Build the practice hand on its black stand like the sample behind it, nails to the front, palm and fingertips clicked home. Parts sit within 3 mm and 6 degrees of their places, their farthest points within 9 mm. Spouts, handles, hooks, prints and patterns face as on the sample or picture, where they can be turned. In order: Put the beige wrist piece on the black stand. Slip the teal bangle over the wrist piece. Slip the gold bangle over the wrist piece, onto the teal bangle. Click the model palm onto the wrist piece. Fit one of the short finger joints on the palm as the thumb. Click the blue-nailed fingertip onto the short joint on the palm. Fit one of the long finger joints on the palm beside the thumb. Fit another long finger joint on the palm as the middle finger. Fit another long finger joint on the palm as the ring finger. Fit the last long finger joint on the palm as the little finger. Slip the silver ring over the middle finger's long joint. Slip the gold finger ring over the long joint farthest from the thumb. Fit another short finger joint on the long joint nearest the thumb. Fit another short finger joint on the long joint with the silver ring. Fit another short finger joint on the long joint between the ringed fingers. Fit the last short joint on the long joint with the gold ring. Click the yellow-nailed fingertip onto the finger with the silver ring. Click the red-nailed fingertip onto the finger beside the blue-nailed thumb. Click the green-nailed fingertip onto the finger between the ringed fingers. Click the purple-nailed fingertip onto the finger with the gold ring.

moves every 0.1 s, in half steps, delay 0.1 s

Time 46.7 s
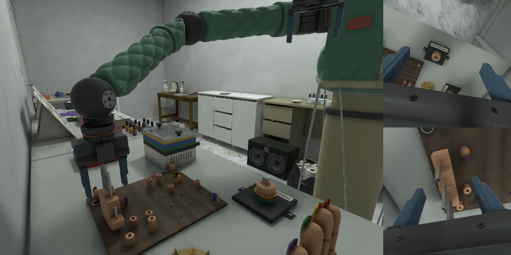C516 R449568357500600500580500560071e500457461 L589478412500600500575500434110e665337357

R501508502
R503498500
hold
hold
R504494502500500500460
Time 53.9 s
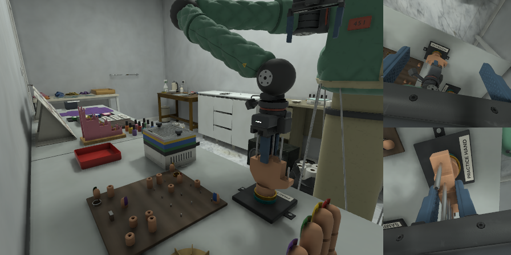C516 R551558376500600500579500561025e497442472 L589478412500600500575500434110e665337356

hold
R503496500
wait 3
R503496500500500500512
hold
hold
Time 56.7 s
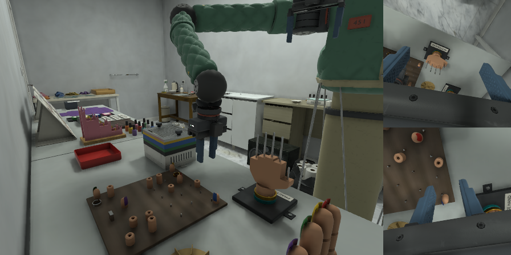C516 R509566391495600506579500561037e494442494 L589478412500600500575500434110e664337357

R475554511e502532480
R493538504
R500514500
hold
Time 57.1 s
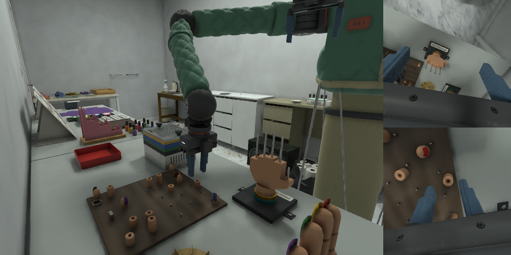C516 R503577394494600507579500561037e494448493 L589478412500600500575500434110e665337356

hold
hold
R506518500e502532493
R506536500e503554495
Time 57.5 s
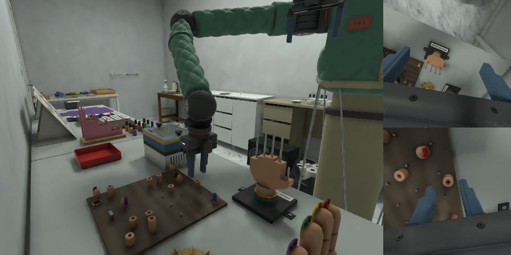C516 R503577394494600506579501561037e494448493 L589478412500600500575500434110e665337356

R505544503502502499500e505556493
R501530502e504536486
R503516500500500500500e503518485
hold
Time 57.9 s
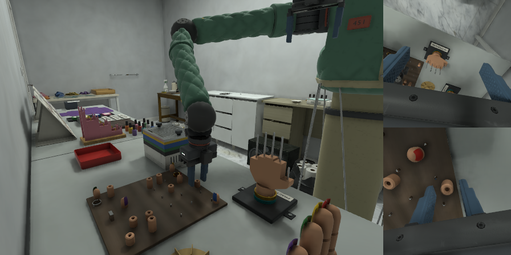C516 R503585394495600507580499560037e495456493 L589478412500600500575500434110e664337356

hold
hold
R503496500500500500462
hold
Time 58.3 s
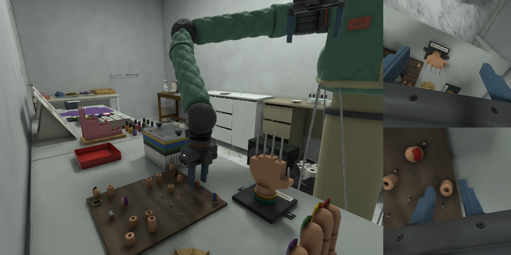C516 R504586394495600507580500561037e495457492 L589478412500600500575500434110e665337356

hold
hold
R503494500
R503474500
R506446500
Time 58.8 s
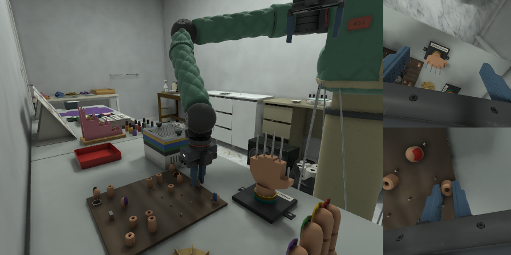C516 R504586394495600507580500561017e495457492 L589478412500600500575500434110e665337356

R516418494e497466505
R527404488e497458500
R546404477
R562410468
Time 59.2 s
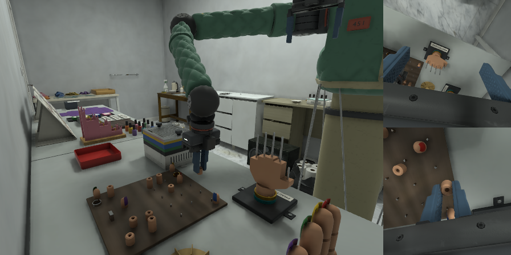C516 R506571392495600507580500561017e494449496 L589478412500600500575500434110e665338356

R575422462
R580428458e501478455
R583432458e504476446
R584430457500498500500e506474439
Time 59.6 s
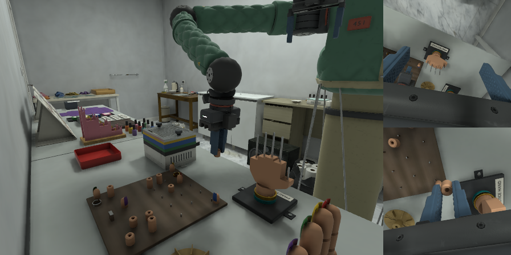C516 R520554385495600507580500561017e494443491 L589478412500600500575500434110e665338356

R586430459e508474441
R587428457
R584434460
R586430456
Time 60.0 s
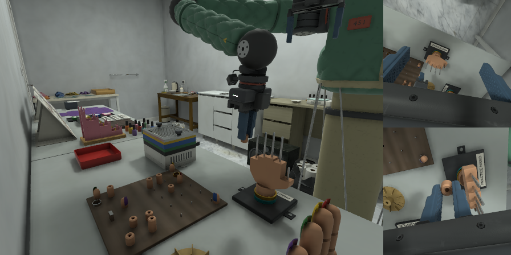C516 R537541376495600507579500561017e496436480 L589478412500600500575500434110e664338356

R584436457500500500500e515476432
R581450460e518478429
R565490468
R544528478
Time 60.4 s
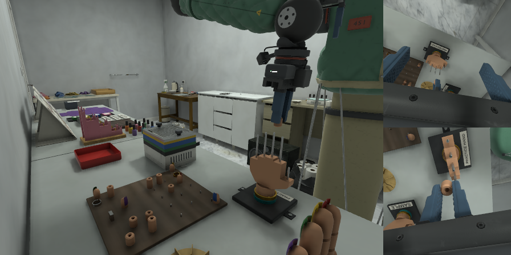C516 R554528367494600507579500561017e499430466 L589478412500600500575500434110e664338357

R522546489
R509550498
R504550502
R501548502e504530483
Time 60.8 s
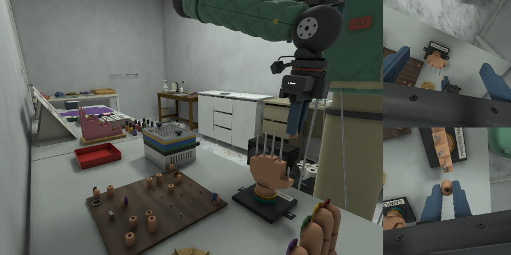C516 R560536364495600507579500561017e500436459 L589478412500600500575500434110e664338357

R503548500
R504546499
R506546500
R503538500
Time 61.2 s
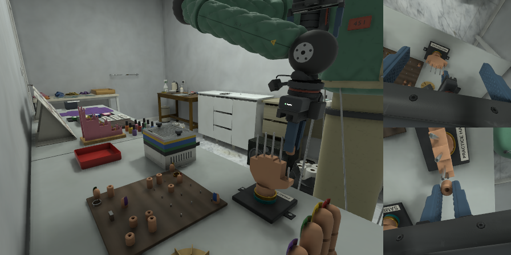C516 R560547364495600507579500561017e501441457 L589478412500600500575500434110e664337357

R501520502
hold
R503498500
hold
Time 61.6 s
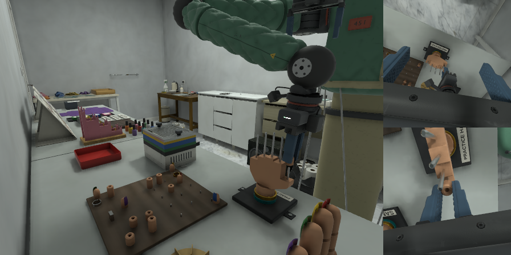C516 R560553364495600507579500561017e501445457 L589478412500600500575500434110e664338357

hold
R504498499
R504502499
R503506500
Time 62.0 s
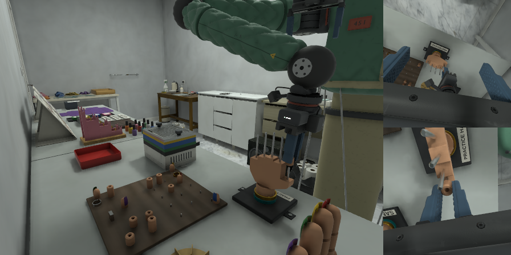C516 R560553364495600507579500561017e501445456 L589478412500600500575500434110e664337357

R503508500
R503514500
R503520500e504512489
R503530500
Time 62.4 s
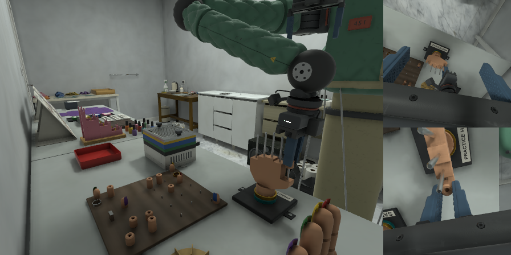C516 R560555364495600507579500561017e501446456 L589478412500600500575500434110e664338357

R504532499
R503528500
R503518500
R503508500
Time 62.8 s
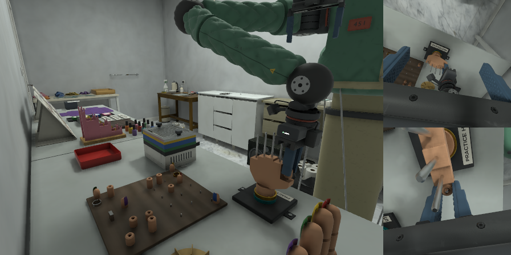C516 R560562364495600507579500561017e502450454 L589478412500600500575500434110e665338357

hold
hold
R503496500
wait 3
R503498500500500500515
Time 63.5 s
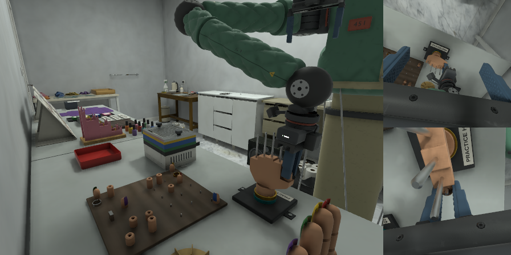C516 R560563364495600507579500561017e502450454 L589478412500600500575500434110e665338357

hold
hold
hold
R503488500
R503468500
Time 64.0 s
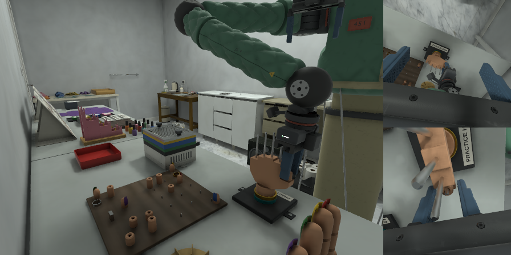C516 R560563364495600507579500561032e502450454 L589478412500600500575500434110e665338357

R504440499
R504414499e495458507
R503398500e496446511 Le489510491
R503388500e498442513
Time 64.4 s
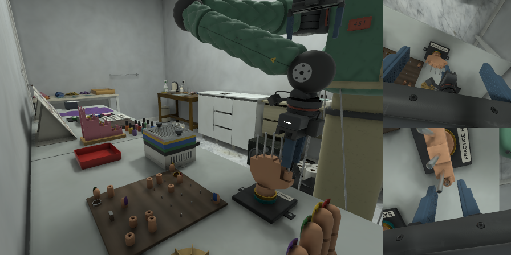C516 R560552364495600507579500561032e501445456 L589478412500600500575500434110e665338357

R497394503501504502500
R484404506501514502500
R470434507500530500500
R459484511499552498500e490504535
